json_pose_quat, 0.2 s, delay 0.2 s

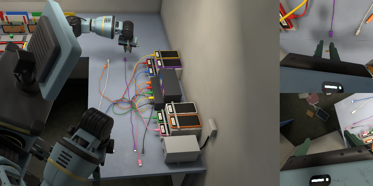R 420 -249 382, 0 0 -100, 0 100 0, 110. L 428 684 94, 2 26 -97, -100 7 0, 21. Base. Camera 523 -656 1184, 0 67 -74, 100 7 7
{"right": {"position": [0.420, -0.249, 0.382], "rotation": [0.001, -0.001, 1.000, 0.001], "gripper": 0.110}, "left": {"position": [0.428, 0.684, 0.094], "rotation": [0.095, -0.677, 0.724, 0.090], "gripper": 0.021}, "base": [0.000, 0.000, 0.000]}

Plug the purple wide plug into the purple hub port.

{"left": {"position": [0.412, 0.687, 0.061], "rotation": [0.086, -0.746, 0.653, 0.099]}}
